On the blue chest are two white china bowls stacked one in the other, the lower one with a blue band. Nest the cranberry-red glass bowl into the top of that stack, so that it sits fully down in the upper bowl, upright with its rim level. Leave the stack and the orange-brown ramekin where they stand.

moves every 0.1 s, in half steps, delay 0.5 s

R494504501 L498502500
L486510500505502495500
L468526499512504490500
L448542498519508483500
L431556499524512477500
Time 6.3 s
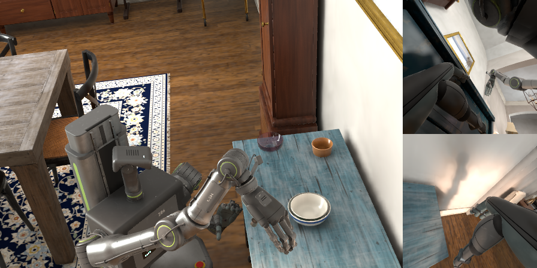C536 R515792520500600500574500433114t518487647i525624648m505625649r485625645l467623622e438803540 L474894634505465407459585466114t518513647i525376648m505375649r485375645l467377622e402955727

L425562500528514478500
L427562503528516478500
L441550503523514483500
hold
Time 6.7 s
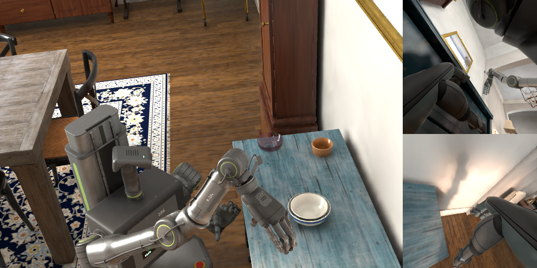C536 R515792520499600500574500433114t518487647i525624648m505625649r485625645l467623622e438803541 L472896634503468405462587469114t518513647i525376648m505375649r485375645l467377622e401954728

hold
hold
L496504499
hold
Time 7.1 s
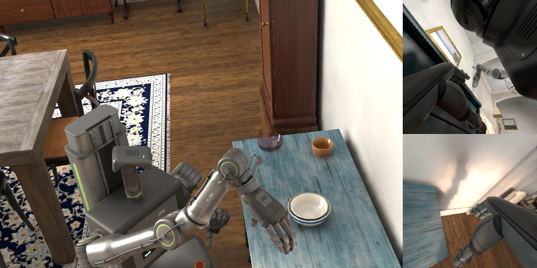C536 R515792520499600500574500433114t518487647i525624648m505625649r485625645l467623622e438803541 L461906634494481402471594483114t518513647i525376648m505375649r485375645l467377622e396949733

hold
E500510
E500535
E500567
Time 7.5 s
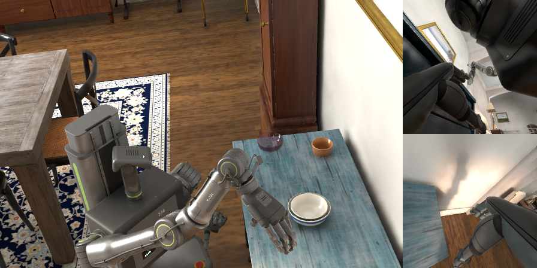C536 R515792520499600500574500433114t518487647i525624648m505625649r485625645l467623622e438803541 L457909634490485402473596488114t518513647i525376648m505375649r485375645l467377622e395946735

E500591
E500595
E500577
hold
hold
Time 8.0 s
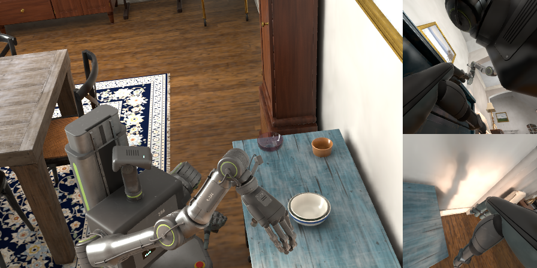C536 R515792520499600500574500433114t518487647i525624648m505625649r485625645l467623622e438803541 L457909634490486402473596489114t518513647i525376648m505375649r485375645l467377622e395946735

hold
hold
hold
hold
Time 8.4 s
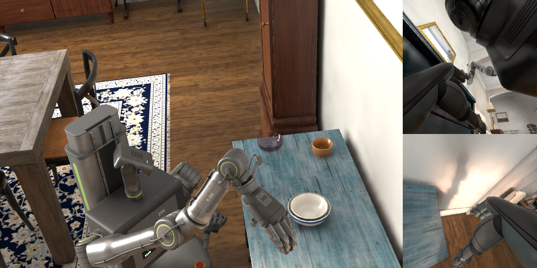C536 R515792520499600500574500433114t518487647i525624648m505625649r485625645l467623622e438803541 L457909634490486402473596489114t518513647i525376648m505375649r485375645l467377622e395946735

hold
L498500500
R492498501e500488516 L498496500
R492492501e502480514 L498488500e512490504
R492482501e501470516 L498480500e512482504
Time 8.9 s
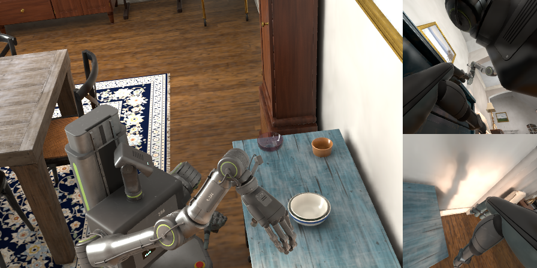C536 R515792520499600500574500433114t518487647i525624648m505625649r485625645l467623622e438803541 L457909634490486402473596489114t518513647i525376648m505375649r485375645l467377622e395946735

R494474501e501460516 L498472500e512472504
R493464503e499452518 L498464500e512464504
R493456503e501442518 L498454500e512456504
R493448503e499432520 L498446500e514450504
R494440501e494422525 L498438500e515446506
R494432501e489408533 L498430500e517442509
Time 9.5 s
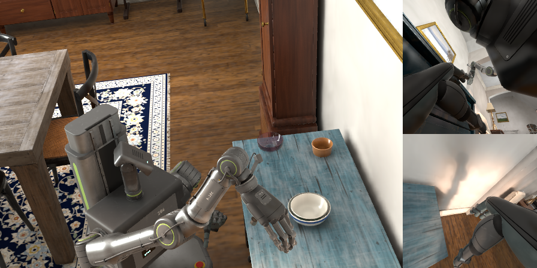C536 R515790520499600500574500433114t518487647i525624648m505625649r485625645l467623622e438801540 L457907634490486402473596489114t518513647i525376648m505375649r485375645l467377622e395945736

R492434501e491412529 L498432500e515442508
R491436503e494416527 L498434500e515442506
R491444503e499430518 L498440500e514444504
R494444501e499426522 L498440500e514444504
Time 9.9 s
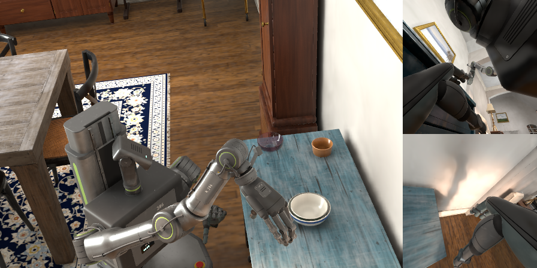C536 R515783520499600500574500433114t518487647i525624648m505625649r485625645l467623622e438795541 L457899634490486402473596489114t518513647i525376648m505375649r485375645l467377622e395938736

R492444501e499428520 L496440499e514444504
R492444501e497426522 L496440499e514444504
R491446503e501432518 L496444499e514444504
R491448503e501432518 L498444500e514444504
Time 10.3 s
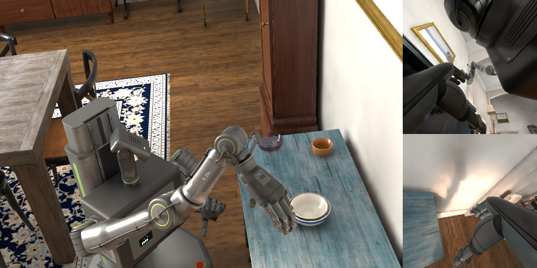C536 R515772520499600500574500433114t518487647i525624648m505625649r485625645l467623622e437782542 L457888634490486402473596489114t518513647i525376648m505375649r485375645l467377622e395928736

R491446503e499428520 L498442500e515444504
R491446503e499430520 L498442500e515444504
R491444503e499426522 L496440499e517444507
R492446501e499430518 L496442499e515444504
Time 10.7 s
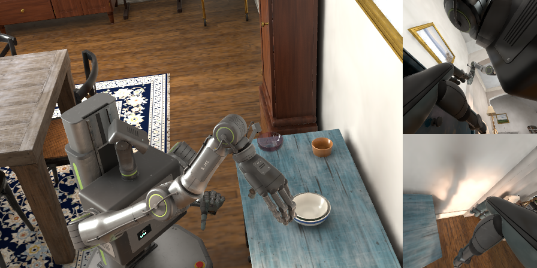C536 R515762520499600500574500433114t518487647i525624648m505625649r485625645l467623622e437773542 L457879634490486402473596489114t518513647i525376648m505375649r485375645l467377622e395919736

R492446501e499426520 L496440499e517444505
R490446500e499430518 L498442500e517444505
R490444502e497424522 L498440500e519444507
R490446502e499428522 L498442500e517446507
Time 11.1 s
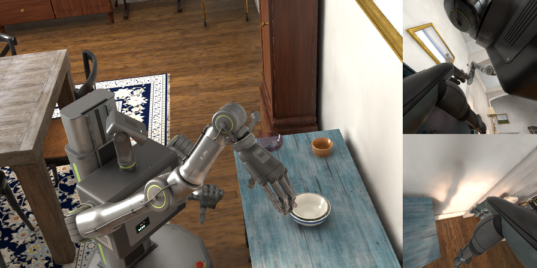C536 R515753520499600500574500433114t518487647i525624648m505625649r485625645l467623622e437764542 L457869634490486402473596489114t518513647i525376648m505375649r485375645l467377622e395910736

R491448503e499428522 L496444499e517446505
R491446503e498426524 L496442499e517446507
R491448503e499428520 L496444499e517446505
R490444502e498424524 L496440499e519446507
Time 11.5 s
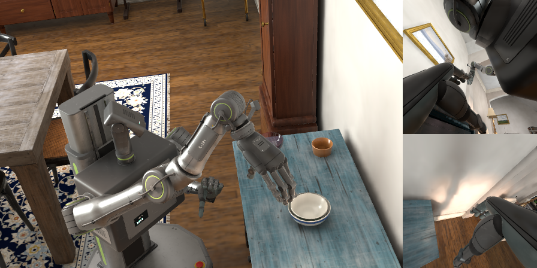C536 R515744520499600500574500433114t518487647i525624648m505625649r485625645l467623622e437754542 L457860634490486402473596489114t518513647i525376648m505375649r485375645l467377622e395900736

R490448502e499430520 L498444500e519446505
R490446500e499428522 L498442500e521446507
R490446500e499428522 L498442500e521446507
R491446503e498426524 L496442499e521446507
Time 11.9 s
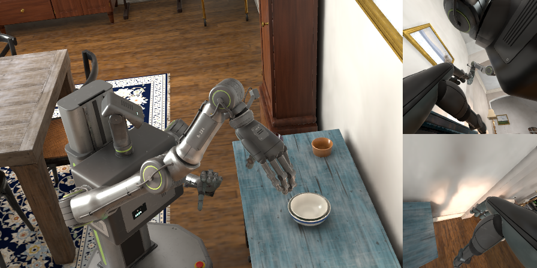C536 R515734520499600500574500433114t518487647i525624648m505625649r485625645l467623622e437745542 L457851634490486402473596489114t518513647i525376648m505375649r485375645l467377622e395891736

R491446503e498426524 L496442499e519446505
R491444503e498424524 L496440499e519446507
R490444502e498424524 L496440499e521444507
R490448502e501428520 L496442499e521446507
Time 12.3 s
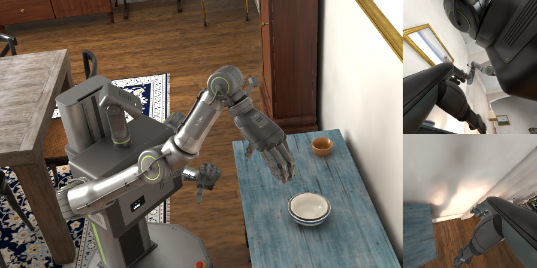C536 R515725520499600500574500433114t518487647i525624648m505625649r485625645l467623622e437736542 L458842634490486402473596489114t518513647i525376648m505375649r485375645l467377622e395881736

R490446502e498426524 L496442499e521446507
R490446502e498426524 L496442497e521446507
R490446502e498426524 L496442497e521446507
R490446502e499428522 L496444499e523448508
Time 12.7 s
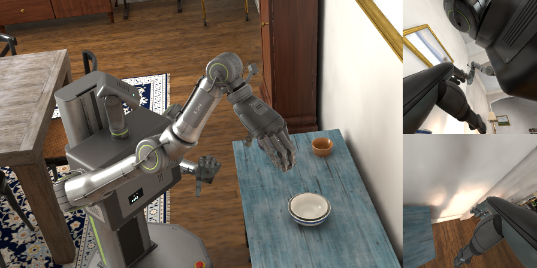C536 R515716520500600500574500433114t518487647i525624648m505625649r485625645l467623622e437727542 L458832634490486402473596489114t518513647i525376648m505375649r485375645l467377622e394872736

R490450502e501430522 L496444499e523448508
R491452503e501434520 L496448499e523448508
R490458502e506444513 L496454499e519450505
R491466503e508452513 L496462499e520456503
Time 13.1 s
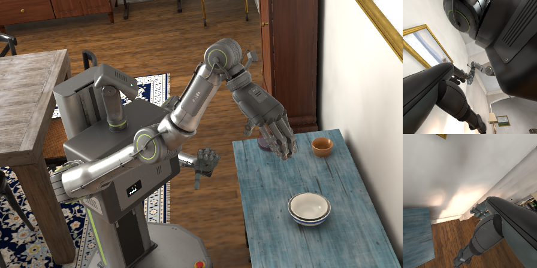C536 R515706520499600500574500433114t518487647i525624648m505625649r485625645l467623622e437718541 L458823634490486402473596489114t518513647i525376648m505375649r485375645l467377622e394862736

R490476500e506458515 L496470499e521468505
R492484501e501464520 L496480499e525480508
L496488499
hold
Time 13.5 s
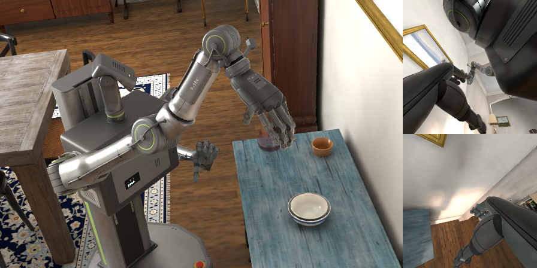C536 R515697520500600500574500433114t518487647i525624648m505625649r485625645l467623622e437709541 L457814634490486402473596489114t518513647i525376648m505375649r485375645l467377622e394853736

hold
hold
hold
R490498502 L496496499
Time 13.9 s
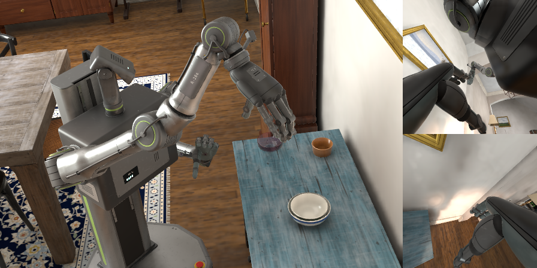C536 R515693520500600500574500433114t518487647i525624648m505625649r485625645l467623622e439705539 L458809634490486402473596489114t518513647i525376648m505375649r485375645l467377622e393847735

R490490502e498470524 L496486499e527492510
R490478502e498458524 L496474499e527480510
R490464502e501446522 L496462499e525464508
R492452501e498430526 L496450499e527454510
R492440501e492410535 L496438499e528448513
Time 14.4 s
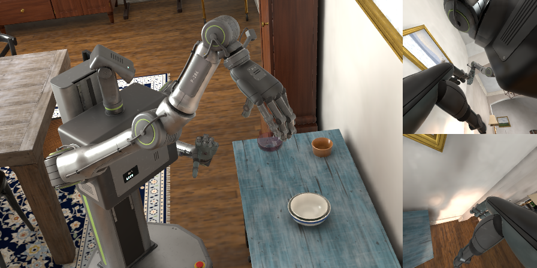C536 R515692520499600500574500433114t518487647i525624648m505625649r485625645l467623622e438704539 L457809634490486402473596489114t518513647i525376648m505375649r485375645l467377622e393846735

R491432503e485396544 L496430499e532446515
R490436502e488402541 L496432499e530448513
R490442502e490412535 L496438499e528448513
R490450502e498426526 L496444499e527450508
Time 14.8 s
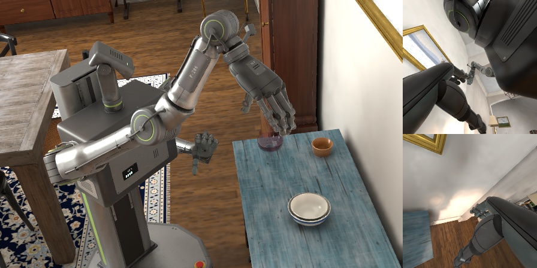C536 R515688520499600500574500433114t518487647i525624648m505625649r485625645l467623622e438701539 L458804634490486402473596489114t518513647i525376648m505375649r485375645l467377622e393843735

R490452500e498426528 L496446497e527450508
R490452502e498428526 L496448499e527450508
R490450502e497422530 L496444499e527450510
R487450504e498424528 L494446499e527450510
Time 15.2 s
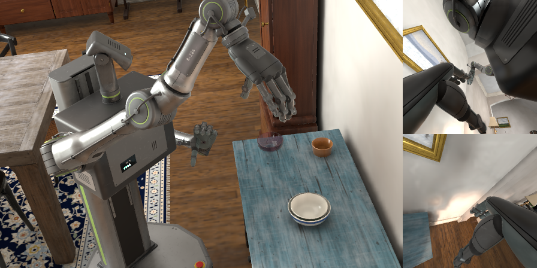C536 R515677520499600500574501433114t518487647i525624648m505625649r485625645l467623622e437689541 L458794634490486402473596489114t518513647i525376648m505375649r485375645l467377622e394834736

R487452504e498426528 L494446499e527452508
R488452502e495422532 L494446499e529452511
R490452502e495424532 L496446499e531452511
R490450502e495420532 L496446499e531452511
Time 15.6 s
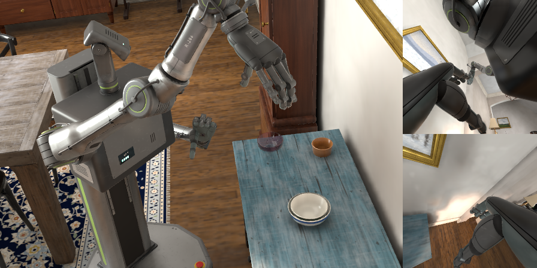C536 R515668520499600500574500433114t518487647i525624648m505625649r485625645l467623622e437680541 L458785634490486402473596489114t518513647i525376648m505375649r485375645l467377622e394825735

R487450504e497422530 L496446499e531450511
R487452504e498424528 L496446499e531450511
R488454502e498428528 L494446499e531452511
R488456502e498430526 L494448499e529452511
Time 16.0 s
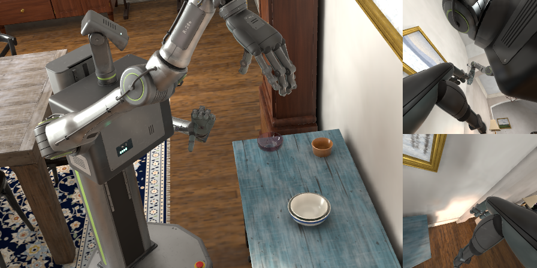C536 R515660520499600500574500433114t518487647i525624648m505625649r485625645l467623622e437671541 L458776634490486402473596489114t518513647i525376648m505375649r485375645l467377622e393816735

R488454502e497426530 L494448499e531452511
R487454504e497426530 L496448499e531452511
R487452504e497424530 L496448499e533452511
R485458504e503434523 L496452499e531452509
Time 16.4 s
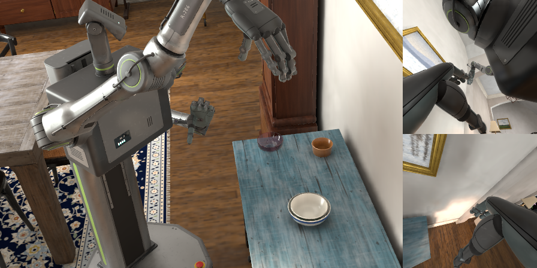C536 R515651520499600500574500433114t518487647i525624648m505625649r485625645l467623622e436662542 L458768634490486402473596489114t518513647i525376648m505375649r485375645l467377622e393807735

R486466502e510450514 L494460497e528454504
R488480502e508462513 L494472497e527468506
Re505470521
hold
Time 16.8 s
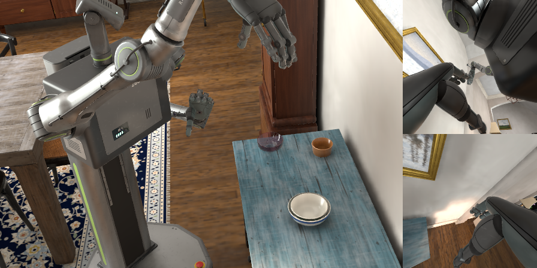C536 R516642520499600500574500433114t518487647i525624648m505625649r485625645l467623622e437653542 L458759634490486402473596489114t518513647i525376648m505375649r485375645l467377622e393799735

hold
hold
hold
hold
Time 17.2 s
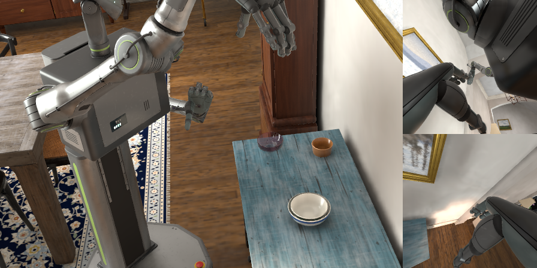C536 R515636520499600500574500433114t518487647i525624648m505625649r485625645l467623622e438648540 L458753634490486402473596489114t518513647i525376648m505375649r485375645l467377622e392791735

hold
hold
Li501500500r500504501
Li502500500m501500500r500527498l501515506
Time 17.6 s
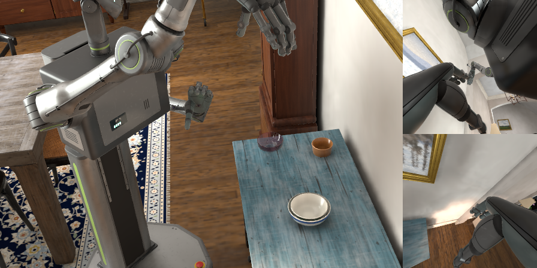C536 R515636520499600500574500433114t518487647i525624648m505625649r485625645l467623622e438648540 L458753634490486402473596489114t518513647i525376648m505375649r485375645l467377622e392790734

Li503500500m502500500r501567476l505551504
Lm502500500r503569446l509573476
Lm502500500r503543440l507557446
Lr502512459l504524451
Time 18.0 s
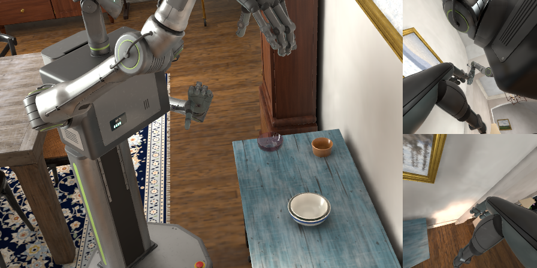C536 R515636520499600500574500433114t518487647i525624648m505625649r485625645l467623622e438647540 L458752634490486402473596489114t518513647i525376648m505375649r485375645l467377622e392790734

Ll500502474
Lr500499496l500499491
L496508499502502500500r500500499l500499496
L500524502510506500500r500500499l500499497
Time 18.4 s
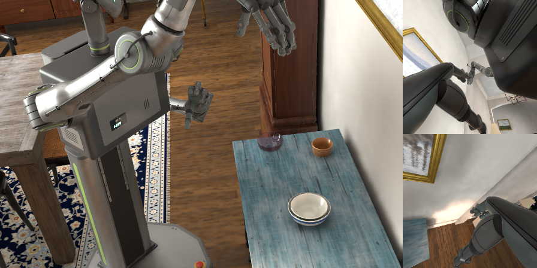C536 R515636520499600500574500433114t518487647i525624648m505625649r485625645l467623622e438647540 L458752634490486402473596489114t518513647i528376648m507375649r487449606l473444614e392790734

L503548505520510499500
L507574509533514499500
L512592514543516499500
L515604521547516499500
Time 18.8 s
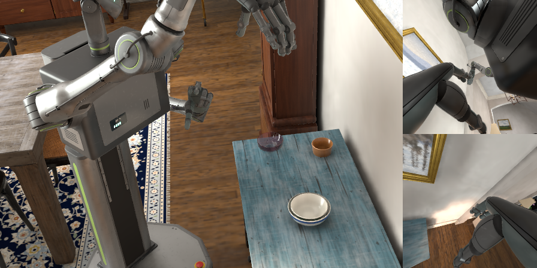C536 R515636520499600500574500433114t518487647i525624648m505625649r485625645l467623622e438647540 L458752634490486402473596489114t518513647i528376648m508375649r488452579l475454573e392790734

L520606527549516498500
L523608536551516496500
L526606541552516494500
L531604547552516492500
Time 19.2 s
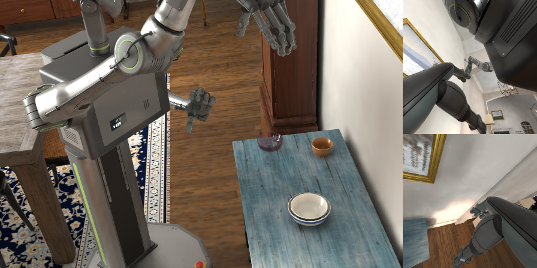C536 R515636520499600500574500433114t518487647i525624648m505625649r485625645l467623622e438647540 L458760635485497401473596501114t518513647i528376648m508375649r488452579l474453571e397787741

L536602554550516490500
L543600559551516488500
L549596564551516486500
L554590569551514484500
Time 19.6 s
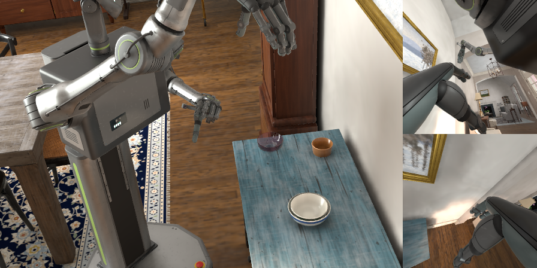C536 R515636520499600500574500433114t518487647i525624648m505625649r485625645l467623622e438648539 L462778639476522406475593528114t518513647i528376648m508375649r488452578l474453571e412780755

L559584574549514483500
L567580579549514481500
L574576582547514481500
L582570586548514479500
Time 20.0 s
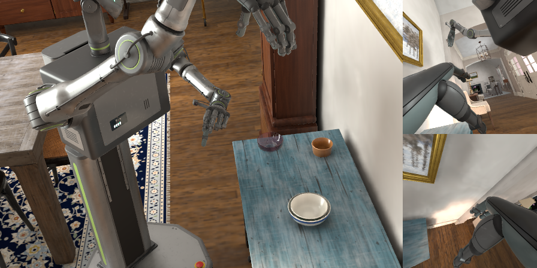C536 R515636520499600500574500433114t518487647i525624648m505625649r485625645l467623622e438648539 L468795648470548418483583554114t518513647i528376648m508375649r488452578l474453571e429768766

L588562587548514477500
L594554588546512475500
L600548588545512473500
L606542587543512472500
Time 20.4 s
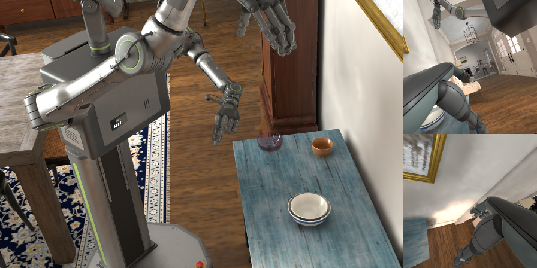C536 R515636520499600500574500433114t518487647i525624648m505625649r485625645l467623622e438648539 L477809661469570436495566575114t518513647i528376648m508375649r488452578l474453571e446756773

L610536588543512472500
L612530586541512472500
L612526584539512472500
L613530582537510473500
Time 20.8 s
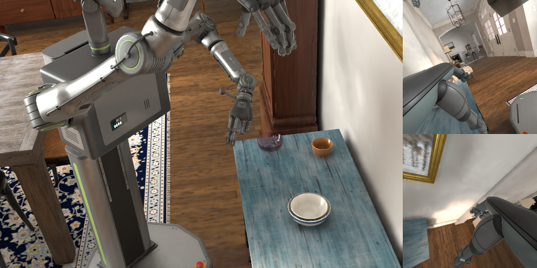C536 R515636520499600500574500433114t518487647i525624648m505625649r485625645l467623622e438648539 L492820675474587458508546589114t518513647i528376648m508375649r488452578l474453571e463743775

L605536577532510475500
L582546559525506480500
L552546543516504486500
L525536522509502491500
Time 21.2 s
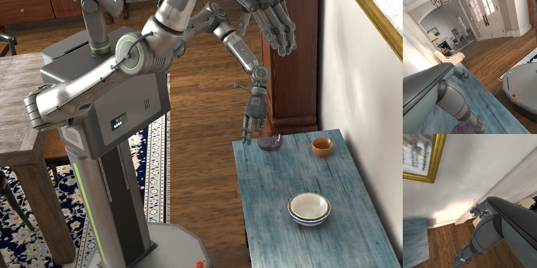C536 R515636520499600500574500433114t518487647i525624648m505625649r485625645l467623622e438648539 L510827690485597479519523595114t518513647i528376648m508375649r488452578l474453571e476732774

hold
R488506502502500500500
hold
hold
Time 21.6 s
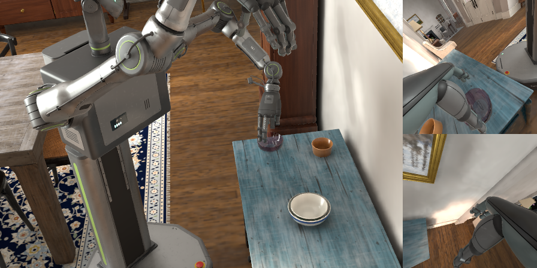C536 R515636520499600500574500433114t518487647i525624648m505625649r485625645l467623622e438648539 L527833702497600496525505597114t518513647i528376648m508375649r488452578l474453571e483730771

hold
hold
L500506486
L504516472500498500500
